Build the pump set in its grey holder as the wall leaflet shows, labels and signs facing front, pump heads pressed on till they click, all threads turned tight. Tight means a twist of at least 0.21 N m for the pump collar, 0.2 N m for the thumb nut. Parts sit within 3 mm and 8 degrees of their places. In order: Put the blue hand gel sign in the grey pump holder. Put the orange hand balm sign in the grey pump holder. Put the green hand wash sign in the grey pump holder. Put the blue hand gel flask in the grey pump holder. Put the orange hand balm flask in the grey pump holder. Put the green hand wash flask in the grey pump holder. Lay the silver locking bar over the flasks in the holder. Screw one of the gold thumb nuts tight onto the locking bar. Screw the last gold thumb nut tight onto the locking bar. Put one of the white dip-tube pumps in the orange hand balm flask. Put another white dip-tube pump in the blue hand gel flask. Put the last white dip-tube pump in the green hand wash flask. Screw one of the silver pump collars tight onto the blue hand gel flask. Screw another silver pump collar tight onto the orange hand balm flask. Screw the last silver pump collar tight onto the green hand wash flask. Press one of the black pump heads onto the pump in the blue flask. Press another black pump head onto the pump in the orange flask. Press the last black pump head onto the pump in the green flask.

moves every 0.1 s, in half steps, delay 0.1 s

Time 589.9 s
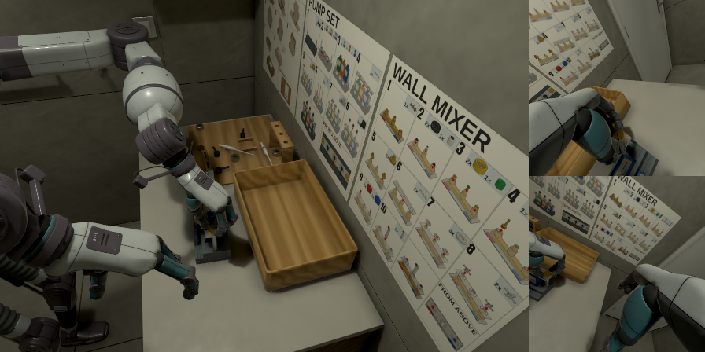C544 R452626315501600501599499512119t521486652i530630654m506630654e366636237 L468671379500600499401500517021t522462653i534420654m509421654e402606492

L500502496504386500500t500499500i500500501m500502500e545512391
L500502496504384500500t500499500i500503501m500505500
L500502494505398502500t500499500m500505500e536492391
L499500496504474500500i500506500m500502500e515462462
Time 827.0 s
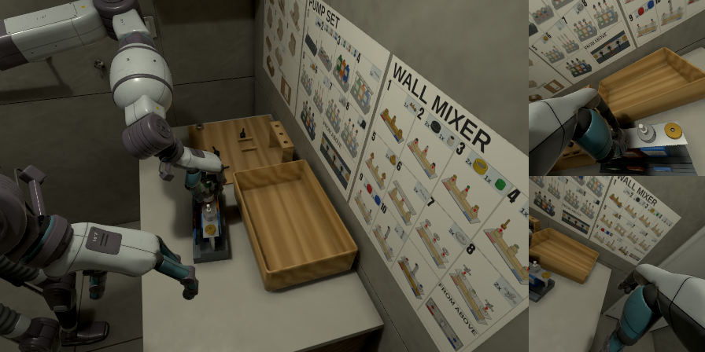C544 R452626315501600501599499512119t521486652i530630654m506630654e366636237 L462670406499600502405499468014t522464653i523417655m509444579e395580503

L500496500495604498500e444500581
L501494502495592498500e455492559
L502494499493578499500e467472535
L502496499494570500500
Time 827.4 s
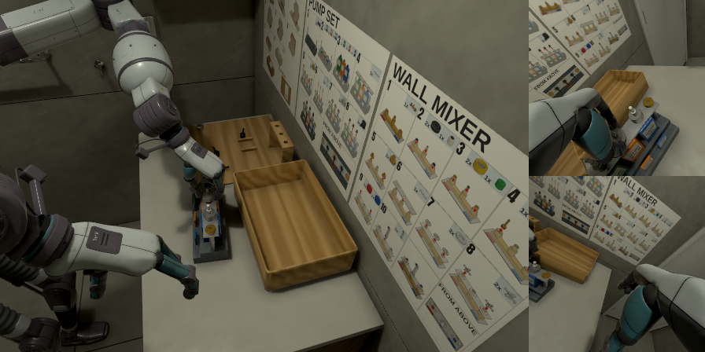C544 R452626315501600501599499512119t521486652i530630654m506630654e366637237 L462670406499600502407499536014t522465653i523417654m509444579e387577514

L504492499496564500500
L504496499496558500500e494498507
L504494500497554499500
L504494500497552499500
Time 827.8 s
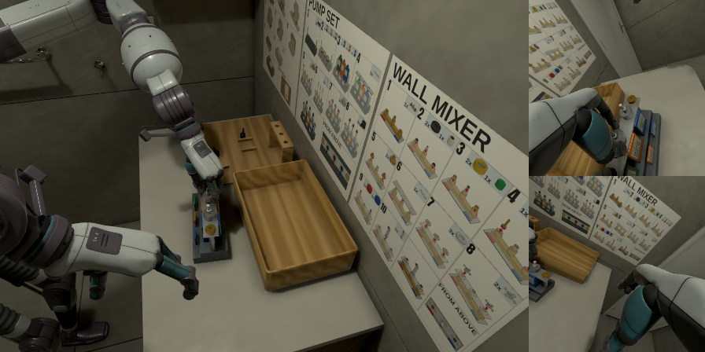C544 R452626315501600501599499512119t521486652i530630654m506630654e366636237 L462670406499600502428498569014t522465653i523419654m509444579e385575515

L504494499497538499500t499492498i500505499
L504496499498498501500t499499500i500501500
L502496499498464501500t499500500i500499500e499480496
L499496498500448500500t499500500i500499500e495494504
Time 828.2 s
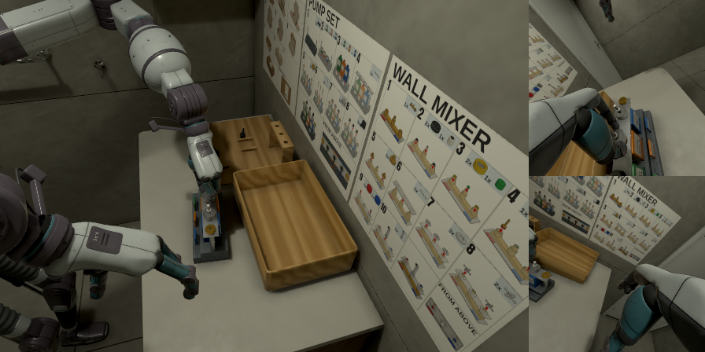C544 R452626315501600501599499512119t521486652i530630654m506630654e366636237 L462670406500600501444499583015t523467653i523418654m509444579e385579516

L497500499501444502500t500499500i500499500e496530512
L498502501501436502500t500500499i500499500e501564513
L501504502502430499500t501502500i500497500e507590506
L501504502502422499500e516594491
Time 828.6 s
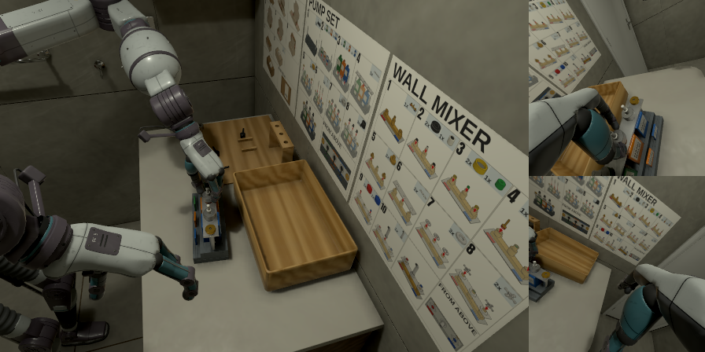C544 R452626315501600501599499512119t521486652i530630654m506630654e366636237 L462669406498600500413499549017t522468653i523417654m509444579e385589518

L501502502502410499500
L498502501504400500500t500502500m500501505
L497500497506394500500t499501499m500500507
L497502497505388502500t498497499i499500500m500501513e564512403
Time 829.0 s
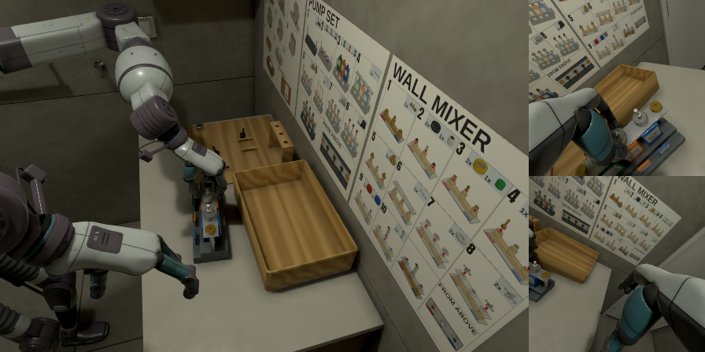C544 R452626315501600501599499512119t521486652i530630654m506630654e366636237 L463669406499600498400499495020t523470654i523414654m509444580e390597512

L497504497505386502500t499494500i500503501m500501510
L499500498505386502500t499496500i500503500e560486387
L497502497506386504500t500496500i500505500e558442382
L499496496508396503500t500499500i500501500e547406386
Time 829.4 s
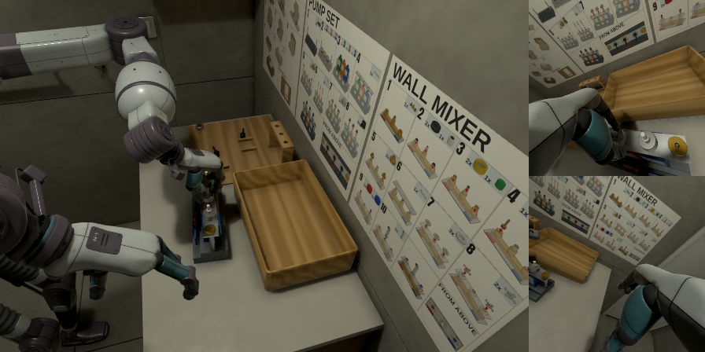C544 R452626315501600501599499512119t521486652i530630654m506630654e366636237 L462670406500600497434498425015t521466653i523415655m509446592e401600494

L497498497505466502500t501497499i501505499e518418443
L499496498503550501500t501493498i501510498m500500496
L497498503501602502500t501489497i502514496e466464570
L496498506500614500500t501492498i502513497
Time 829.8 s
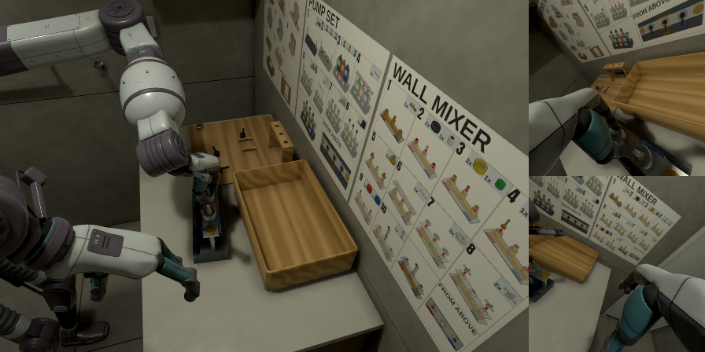C544 R452626314501600501599499512119t521486652i530630654m506630654e366636237 L463670405500600499446499416013t522464653i523416655m509446591e404583488

L497498503499616498500t501491498i502513497m500500496
L500498500497616499500i502512497m500500496e439498606
L500496500496612500500t499490498m500500496
L500496500496608500500m500500496e441498584
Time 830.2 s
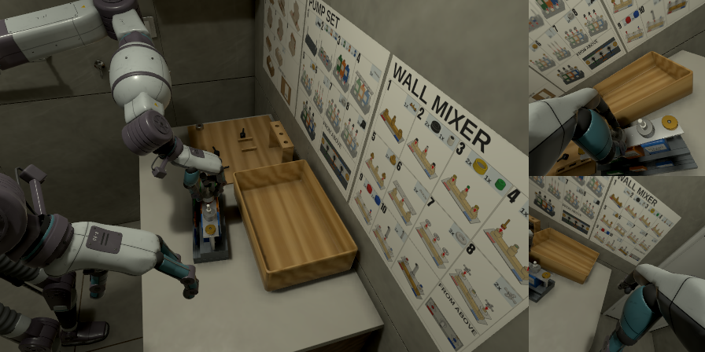C544 R452626315501600501599499512119t521486652i530630654m506630654e366636237 L462670406499600501402499481013t522465653i523417655m509446586e393582506

L500496500495596498500
L502494499495582498500m500500496e465492542
L502498499496572500500
L504496499496568500500t501489497m500499497e483488517
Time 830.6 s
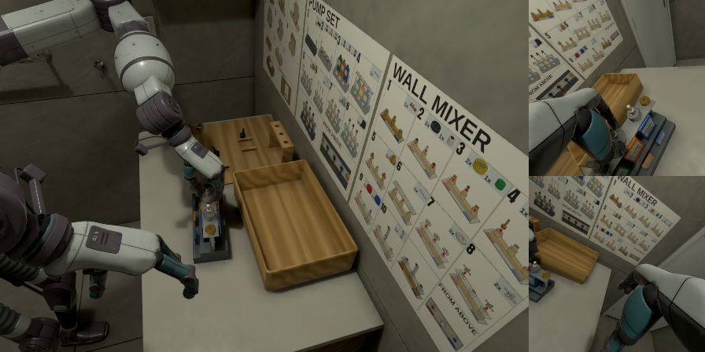C544 R452626315501600501599499512119t521486652i530630654m506630654e366636237 L462670406500600502410499544013t521465653i523418655m509445581e386580515

L502496499496562500500
L504494499496558500500
L504494499496556500500i501510498
L504494499496540500500t500493499i500506499e501522504
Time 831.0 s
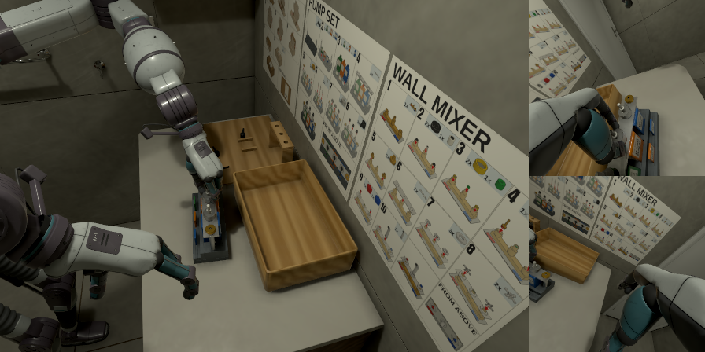C544 R452626315501600501599499512119t521486652i530630654m506630654e366636237 L462670406500600502433499575014t522465653i523418654m509445579e385580517

L501496497498500501500t499498500i500501500
L501496497499464503500t499500500i500499500
L499498496499448503500t499500500i500499500e496490501
L497502499501444502500i500498500e497536510
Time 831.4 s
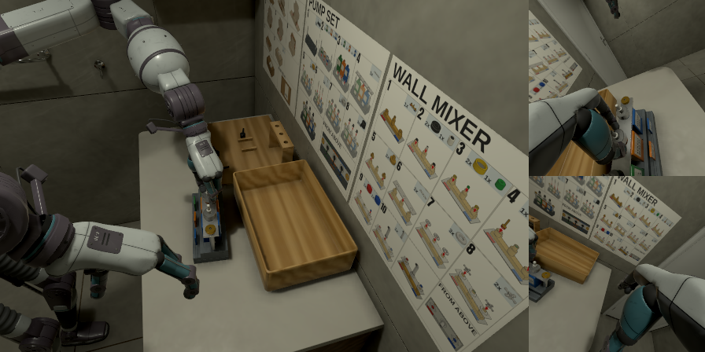C544 R452626315501600501599499512119t521486652i530630654m506630654e366636237 L463670406499600501433499575017t521468654i523418655m509445579e384579517

L498504501503436501500t501500500i500498500e501574513
L501504502502426499500t501502500i500497500e508584503
L501504502502418499500
L500502500503408501500m500501503
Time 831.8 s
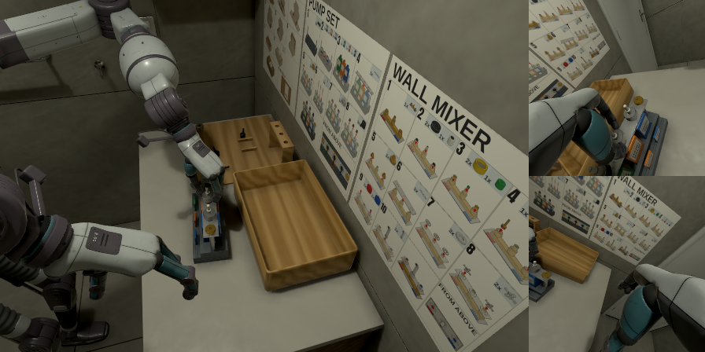C544 R452626315501600501599499512119t521486652i530630654m506630654e366637237 L462670406499600499407499536019t522469654i523415655m509445579e386593517

L497500499504400500500m500501507
L497504497504392500500t500501500m500502509e560510418
L499502498505388502500t500497500i500501500m500500511
L499502498505386502500t499494500i500505500e563514395
